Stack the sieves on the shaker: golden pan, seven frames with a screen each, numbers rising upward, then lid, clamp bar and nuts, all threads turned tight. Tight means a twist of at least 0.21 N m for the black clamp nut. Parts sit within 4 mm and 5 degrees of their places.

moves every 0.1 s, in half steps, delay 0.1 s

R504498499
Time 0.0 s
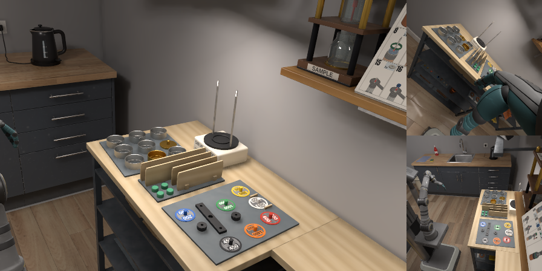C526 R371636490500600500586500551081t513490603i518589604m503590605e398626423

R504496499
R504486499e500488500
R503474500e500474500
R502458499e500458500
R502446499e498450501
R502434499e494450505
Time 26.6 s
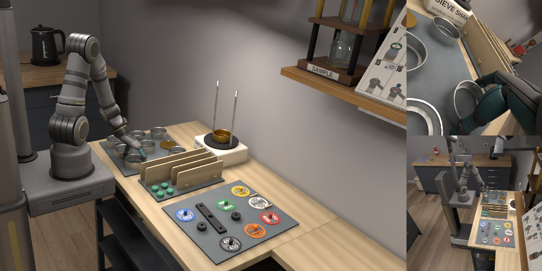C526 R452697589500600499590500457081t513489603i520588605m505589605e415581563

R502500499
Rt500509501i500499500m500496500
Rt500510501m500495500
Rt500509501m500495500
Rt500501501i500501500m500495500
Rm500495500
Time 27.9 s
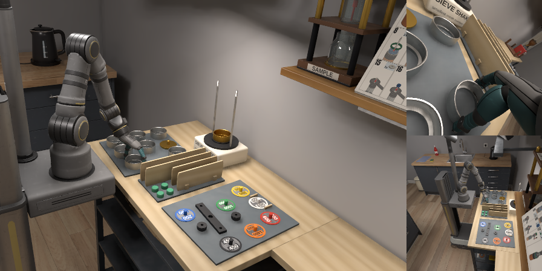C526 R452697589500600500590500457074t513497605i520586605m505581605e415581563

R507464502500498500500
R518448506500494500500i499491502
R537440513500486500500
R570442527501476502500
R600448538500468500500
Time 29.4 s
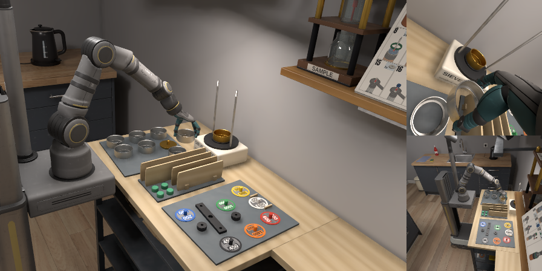C526 R504673610499600499599501516073t513498605i520585606m505581605e430583559

R632464554502456499500
R629468553503456500500
R624476550503458500500
R606490541503464500500
R573508527503476500500
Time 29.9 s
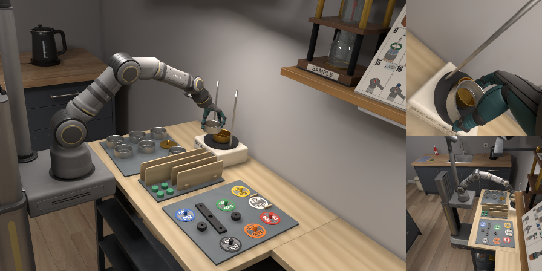C526 R530666620499600498589501546073t513498605i520585606m505581605e451596558

R540520513503486500500
R515518506
hold
hold
R500500500
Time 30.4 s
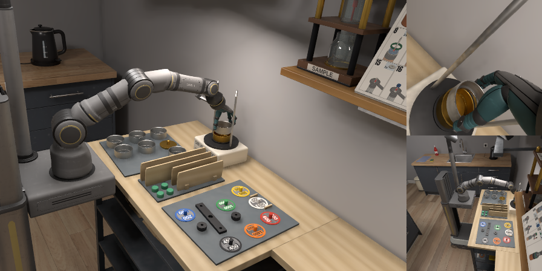C526 R540668624499600499583501556073t513498605i520585606m505581605e459607559

hold
Rt499520501i500491502m499488500
R499500498
R497502500
R496508498
R497514500
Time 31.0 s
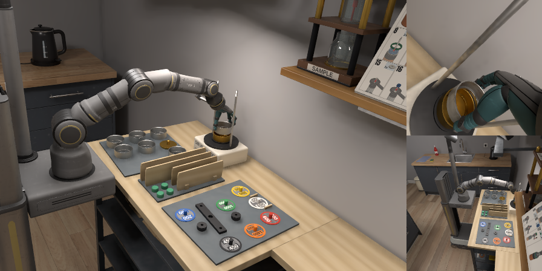C526 R540668624499600500583501556073t512498605i520585606m505581605e459607559

R497518500
R500516500
hold
hold
hold
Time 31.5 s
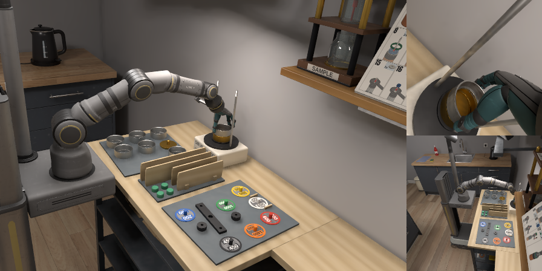C526 R540671624499600500583501556073t512498605i520585606m504581605e460608560

Rt501518501i500493502
Rt500508501i500497501m500495500
Rt500499500i500499500m500501500
Ri499500500
Rt500499500i500501500m500502500
R499496498m500503500
R500488500t500498500m500504500
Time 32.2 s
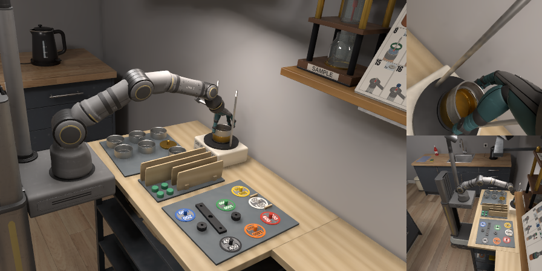C526 R540672624499600500583501556078t512494604i520587605m505583605e460608560

R500476500t501496499i500501500m500506500
R502464499t501496499i500502499
R502458499m501503500
R502466499
hold
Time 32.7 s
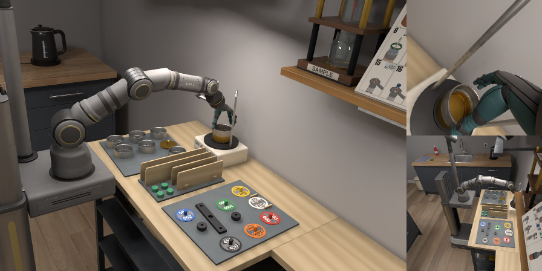C526 R540666624499600500583501556081t513490603i520589604m505589605e459606559

hold
hold
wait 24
R492490488t500509501i500491501m500495500
R482484476t500515501i500485501m500490500
R463486447t500515501i500485501m500489500e473438449
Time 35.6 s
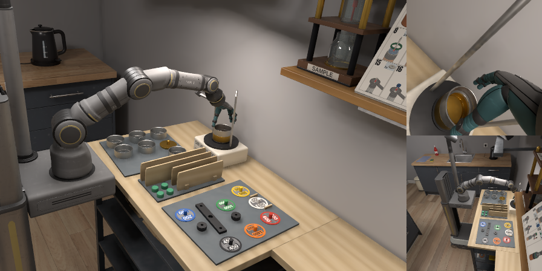C526 R539664624499600500583501556081t513492604i520587605m505588605e459605559

R446496420t500512500i500487500m500489500
R439510394t500512500i500488500m500488500
R442520382t500511500i500490500m500488500
R451526374500504500500t500505500i500495500m500488500
R460530369t500503500i500497500m500495500
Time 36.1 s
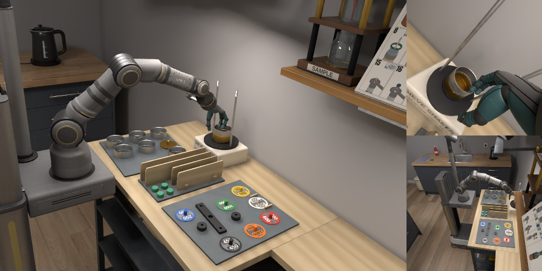C526 R530664608500600500583500556042t513512605i520565605m505570606e450591547

R466532367498506501500t500499500m500499500
R469532367500508503500t500505499i499496499m500498499
R470532368500508503500t500501500i500499500m500497500
R471532367500508503500t500505499i500498499m500497499
R471532367500508500500t501511498i499495499m500494498
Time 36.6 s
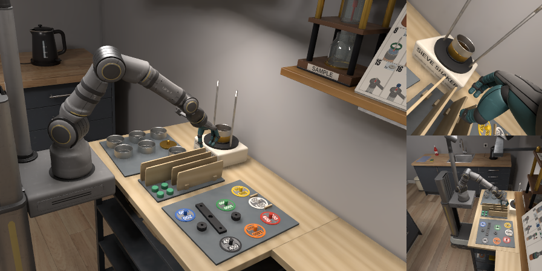C526 R522671581500600500585500552032t513517604i520560605m505563605e442584533

R471532367500508500500t499500500i500501500m500499500
R471532367500508500500t500497501i500503501m500501501
R473532366498506501500
R473532366498508501500
R473532366500508500500t500499500
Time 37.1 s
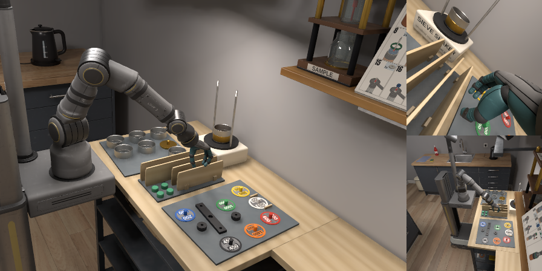C526 R516677553500600500588500547030t513518604i520561605m505561605e435583518

R471532367500508500500
R471534367500508500500
R474538373
R476544384500506500500
R481544416
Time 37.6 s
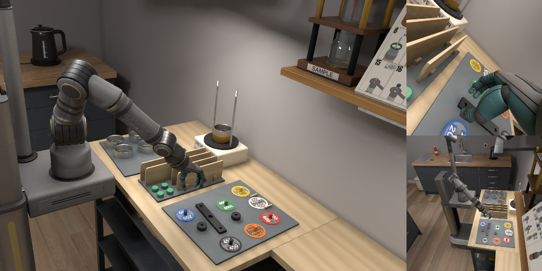C526 R510684526500600500590500543032t513517605i520561605m505561605e428588500

R490542448498504501500
R496528477
hold
hold
hold
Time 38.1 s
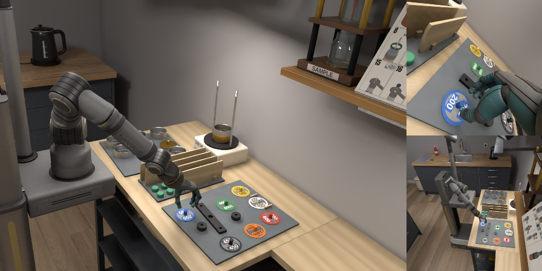C526 R507692514500600500591500541032t513517605i520561605m505561605e426593493

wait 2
R500514503t500503500i500497500m500497500
R500528503t500505500i500495500m500495500
R500538503t500505500i500495500m500495500
R501538502t500505500i500495500m500495500
R501528502t500504500i500495500m500495500
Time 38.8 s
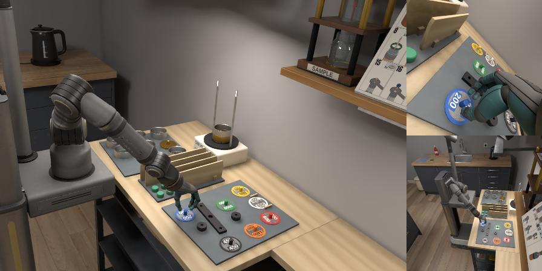C526 R507695514500600500591500541023t513521605i520557605m505557605e428595492

Rt500504500i500495500m500495500
Rt500504500i500495500m500495500
Rt500504500i500495500m500495500
Rt499504500i500494500m500495500
Rt499505500i500494500m500495500
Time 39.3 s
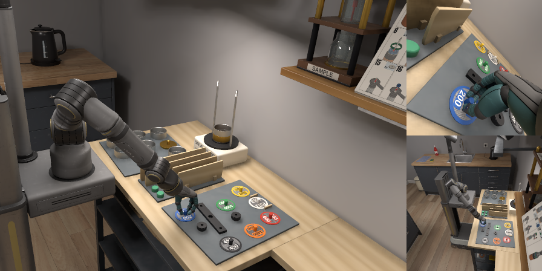C526 R507699514500600500591500541010t513527605i520550606m505550605e430597491

Rt500501500i500494500m500494500
Rt500503499i500498499m500498499
Rt501508497i499497498m500497497
R501498502t501513496i499497498m499496497
R501486502
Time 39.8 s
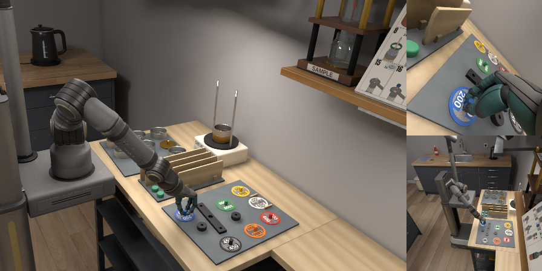C526 R507699514500600500591500541005t513528605i520545606m506546606e430597491

R504470507i498495498m499494497
R510452528
R518438553500498500500
R529430580500496500500
R536430598500494500500
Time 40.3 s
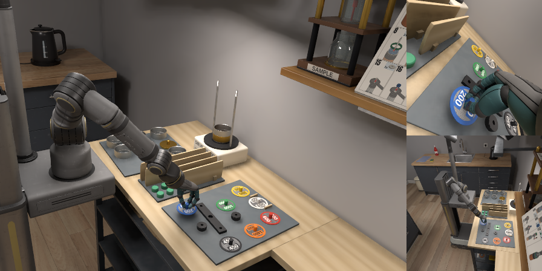C526 R508692518500600500591500541004t513530604i520546605m505547605e429592495

R539432611500494500500
R541436617502494499500
R538440620502494499500
R537444621502494499500
R535452625500494500500
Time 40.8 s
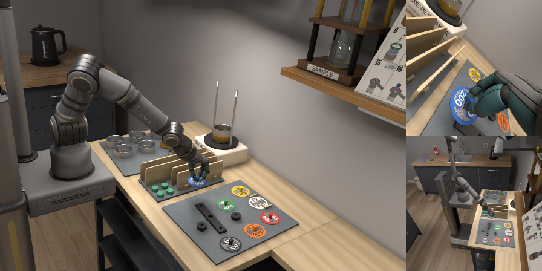C526 R516678540500600500590500544004t513530604i520546605m505547605e433585510

R532460628500494500500
R530466632500494500500
R529470633500494500500
R529470633500494500500
R527472634502494499500
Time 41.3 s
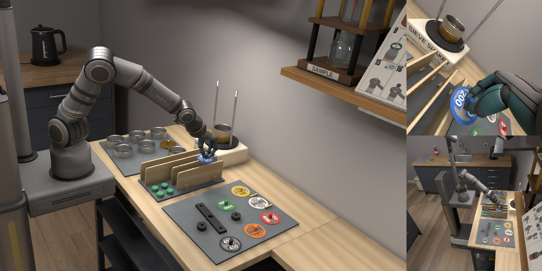C526 R523670566500600500588500548004t513530604i520546605m505547605e439583526

R526472633502494499500
R526472633502494499500e536526558
R527472631500494500500t499510497i499494498e539532559
R527474631500494500500e542540562
R530474632499494498500
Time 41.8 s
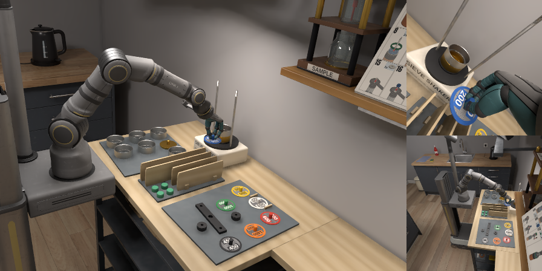C526 R529664594499600500585500552004t513530604i520546605m505547605e447587539

R535476628500494497500
R543484619502494499500
R548496601502496499500
R540510569
R525520536
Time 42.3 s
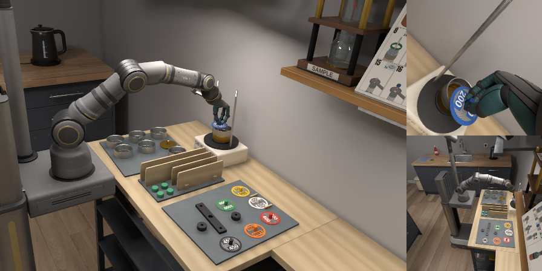C526 R536660619499600500583501556004t512530604i520545605m505547605e456600554

R512516514
hold
hold
hold
hold
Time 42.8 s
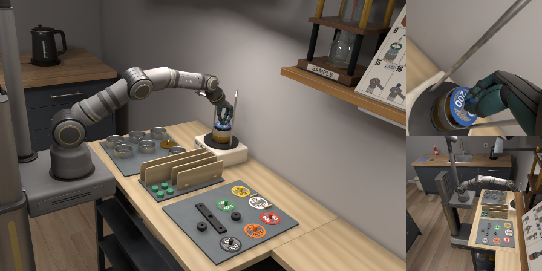C526 R540663624500600500583500556004t512530604i520545605m505547605e459606558

hold
hold
R500500497
Rt501511496
hold
R499498498
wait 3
R500504500
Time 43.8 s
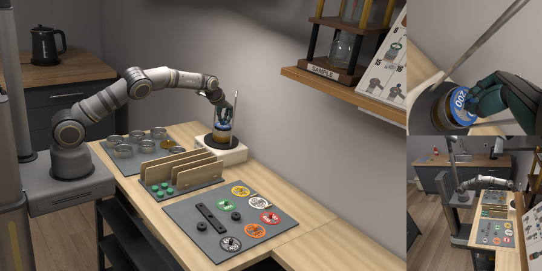C526 R540663624500600500583500556003t512530604i520545605m505547605e459605558

R497512500
R497520500
R497528500
R500530500
R500532500
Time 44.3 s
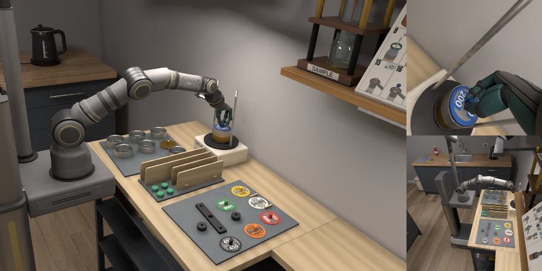C526 R539666624500600500583500556003t512530604i520545605m505547605e459606558

R502526499
R503520500
hold
hold
hold
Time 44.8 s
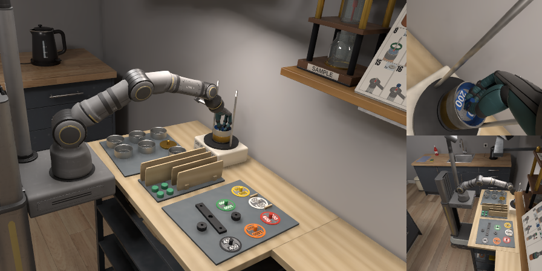C526 R539671624500600500583500556003t512530604i520545605m505547605e460607559

hold
Rt501505499i499497499m500497499
Rt500501500i500499500m500499500
R500498500t500499500i500501500m500501500
Rt500499500i500502500m500502500
R500494500t500498500i500503500m500503500
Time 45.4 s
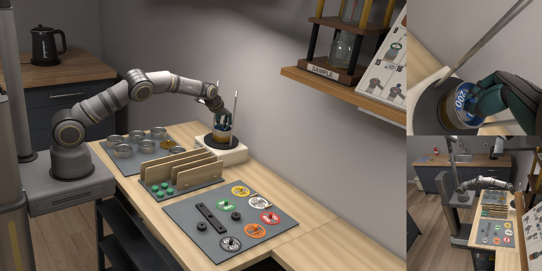C526 R539671624500600500583500556006t512528605i520546606m505547606e460607559

R500488497t500498500i500503500m500503500
R500474497t500492500i500510500m500509500
R497464497t501487500i500514500m500513500
R489456496t501483500i500518500m500517500
R472456495500504500500t500482500i500519500m501518500
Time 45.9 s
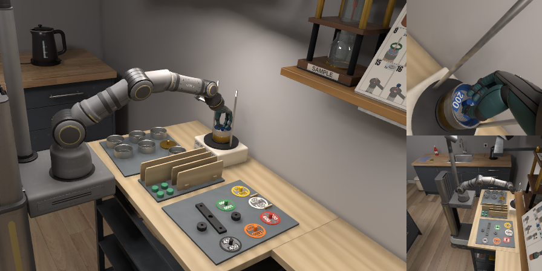C526 R539668624500600500583500556023t512521605i520556606m505557606e459606558

R438470489500508500500t500482500i500518500m501518500
R406488485500514500500t500484500i500518500m501518500
R381506480500516500500t500485498i500512499m500516499
R370518476498518501500i500508498
R367526476500518503500i500504499
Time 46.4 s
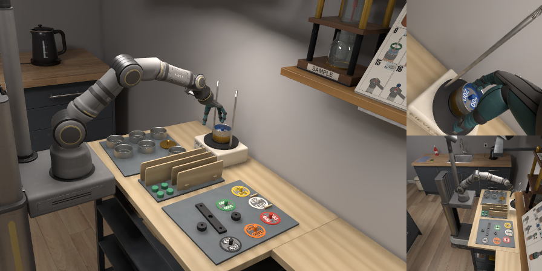C526 R526663622501600500586499550078t512495605i520585606m506585606e449593556

R366530477500518503500
R366532477500518503500
R366532477498518501500
R367534476498518501500
R368534478498518501500
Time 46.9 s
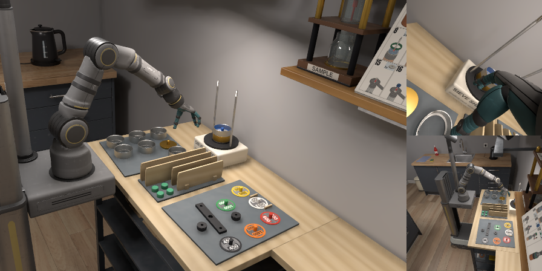C526 R498669618500600501592500539081t512490603i520588605m505590605e429581556

R368534478500518500500
R368534478500520500500
R368534478500520500500
R370534476500520503500
R371534478500518503500
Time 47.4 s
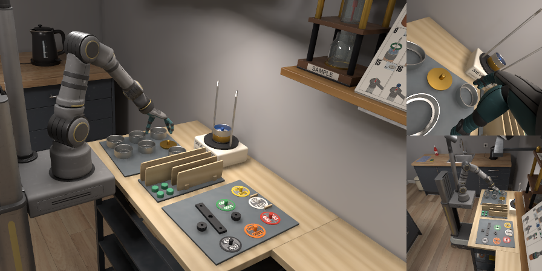C526 R470676614501600500596499526081t512490603i520588605m505590605e417577552

R373536477500518503500
R377542478500516500500
R388546479500516500500
R417546486500512500500
R450540490e503510534
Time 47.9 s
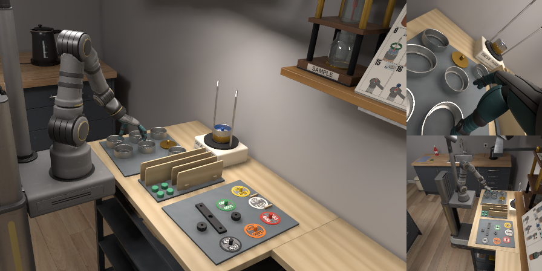C526 R444684609501600500599499514081t512490603i520588605m505590605e411577553

R479528494
R495514497
hold
hold
hold
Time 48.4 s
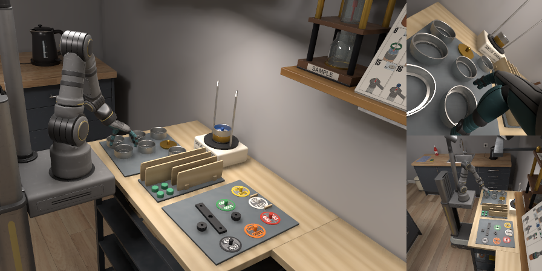C526 R437690608500600500599500511081t512490603i520588605m505590605e412578558

hold
hold
R503500500
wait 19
R503514500
R503528500
R503542500498500501500
R502542499
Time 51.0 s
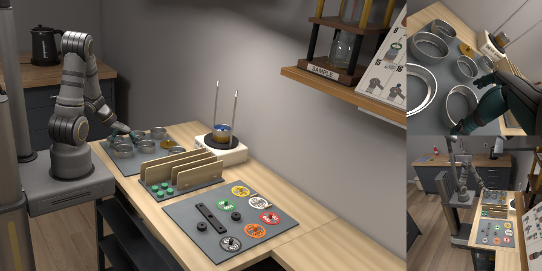C526 R437692608500600500599500511081t512490603i520588605m505590605e412579560

R502530499
hold
hold
hold
Ri500501499
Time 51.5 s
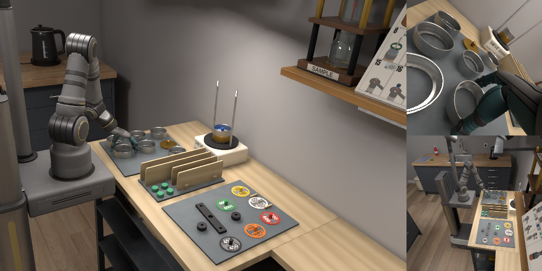C526 R437697608500600500599500511081t512490603i520588605m505590605e413582565

hold
Rt500504501i499500500m500498500
Rt500510502i500501500m500494501
Rt500509501m500494500
Rt500502501m500495500
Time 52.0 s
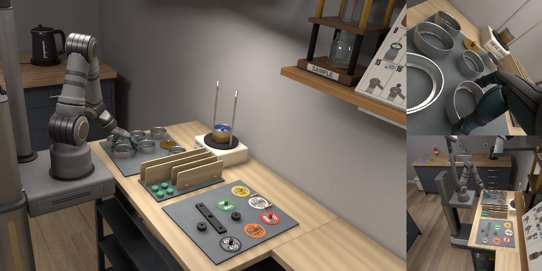C526 R437697608500600500599500511079t512495604i520588605m505586605e413582565

Rm500495500
Rt500503500m500499500
Rt501514501i500495501m500496500
Rt501522501i499491502m500493500
Rt501522500i499490502m500489500
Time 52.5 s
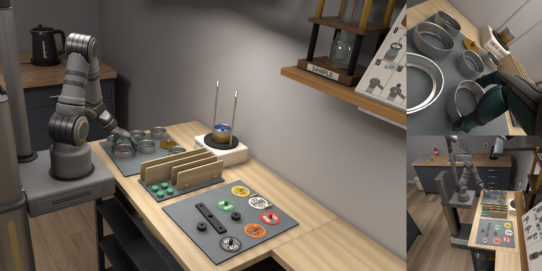C526 R437697608500600500599500511074t513499605i520587605m505584605e413582565

R502488499t500520500m500488500
R503474500t500521500i500491503m500486500
R511456501
R525444502500498500500
R558440506500494500500
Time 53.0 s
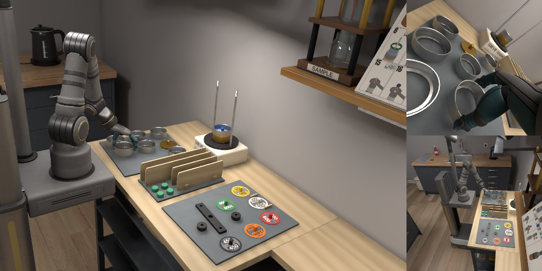C526 R438693608500600500599500511073t513500605i521587605m505583605e413580562

R590440510500488500500
R616446517500484500500
R630450518500482500500
R633454518500482500500
R635456517500482500500
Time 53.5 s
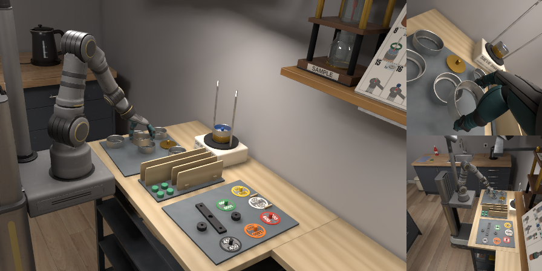C526 R458681611499600499598501520072t512499605i521586605m505583605e415577553

R635458517502482499500
R638458517502482499500
R638456517502482499500
R636456518502482499500
R636456518500480500500
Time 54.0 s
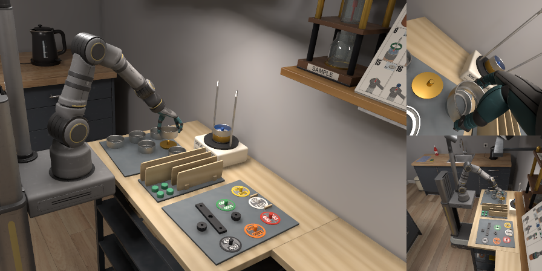C526 R486673615499600500595501532072t512499605i521586605m505583605e422579554

R636456518499480498500
R636458516499480498500
R635458517502482499500
R635458517502482499500
R635458520502482499500
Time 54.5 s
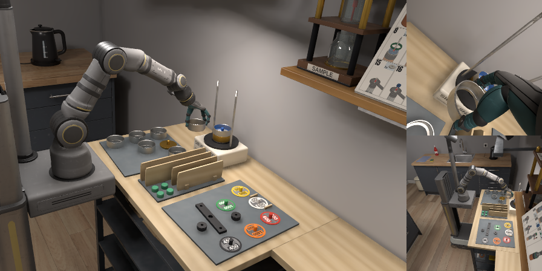C526 R514664619499600499589501545072t512499605i521586605m505583605e438585555

R629466522502482499500
R620478524502482499500i498491502m501488500
R592496519502486499500
R557512512
R528516505
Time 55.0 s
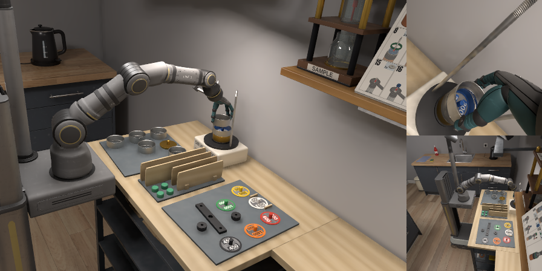C526 R538660624499600500583501555072t512500605i520585606m505583605e456602558

hold
R503504500
R500500500
hold
hold
hold
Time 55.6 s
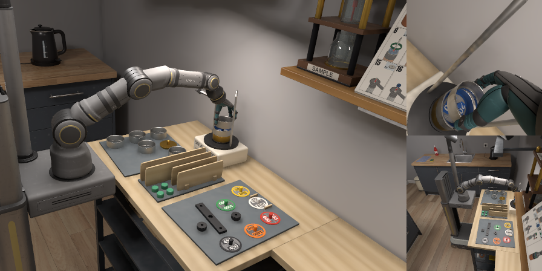C526 R540662624500600500583500556072t512500605i520585606m505583605e459606559

hold
R499498498
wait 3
R496500498504500499500
R493504495507500499500
R493510495
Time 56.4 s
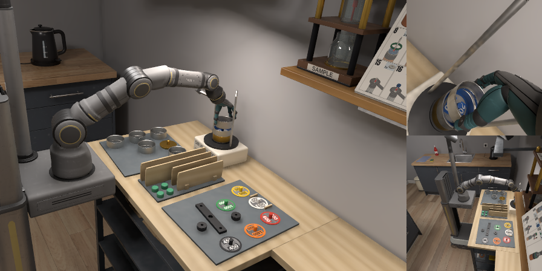C526 R540662624500600501583500556072t512500605i520585606m505583605e458605559

R496516495
R500518500
R501514502
R501508502
hold
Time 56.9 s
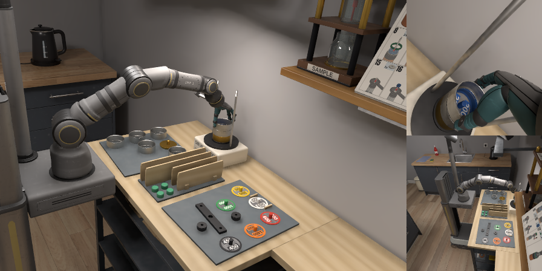C526 R539665624500600503583498556072t512500605i520585606m505583605e458604557

hold
Rt501516500i499494501m500490500
Rt500505500i499498500m500497500
Rt500499500i500501500m500501500
Rt500499500i500502500m500501500
Rt500499501i500502500m500502500
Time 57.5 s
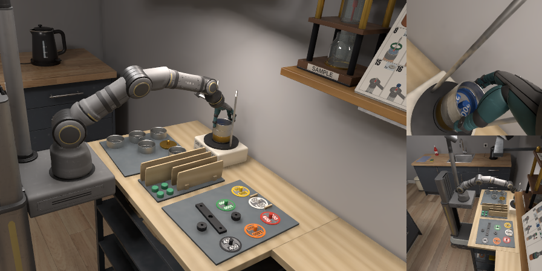C526 R539665624500600503583498556075t512497604i520587605m505584605e458604558

R502496499t500499501m500503500
R502486499t500495499m500505500
R502476499t501494498i500501500
R500464500t501494498i500502499
R500458500t501497499
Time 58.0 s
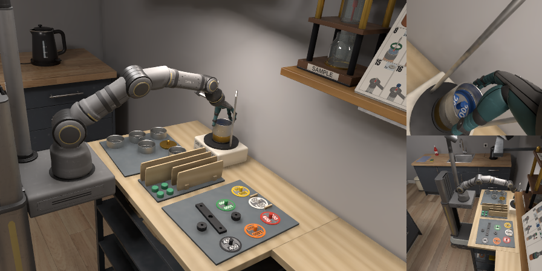C526 R539663624500600503583498556081t512492604i520588605m505589606e458604557

R499468498t500499500
hold
hold
hold
hold
R494490490t500505501i500490501m500495499
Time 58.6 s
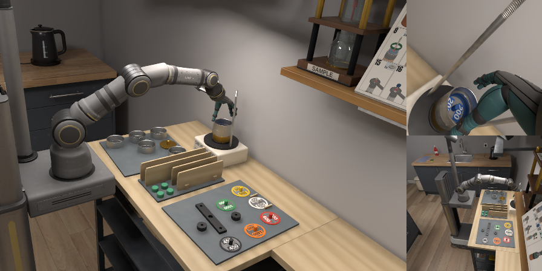C526 R539658624500600503583498556081t513489603i520589604m505589605e458603557

R484484475500498500500t500511501i500485501m500489499
R463486444500496500500t500511501i500485501m500488500
R448500413500494500500t500512500i500487500m500487500
R450516391t500511500i500487500m500487500e456432417
R466530377498496501500t500512500i500490500m500488500
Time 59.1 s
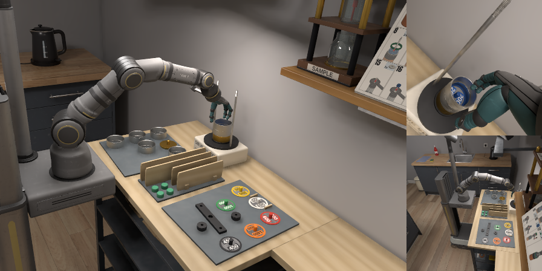C526 R533656614500600503582498557056t513504605i520570605m505574605e453595551

R500544377497500503500t500512500i500495500m500490500
R533554381t500504500i500498500m500495500
R553560387498504501500t500503500i500499500m500497500
R565564388498504501500i500498500m500499500
R569564389497506500500t500508498i499495499m500496499
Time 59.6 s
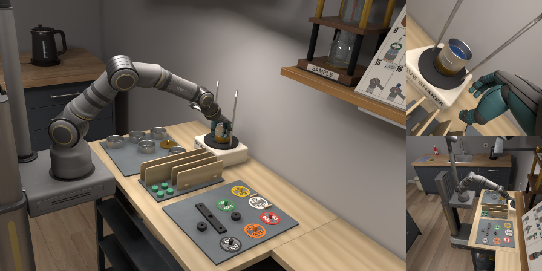C526 R536666590500600502582499557035t513514605i520562605m505563605e452591536

R570566391t500501500i500499500m501500500
R570566394497506500500t500501500i500501500
R570566394m500501501
R567570399499506498500
R562572406
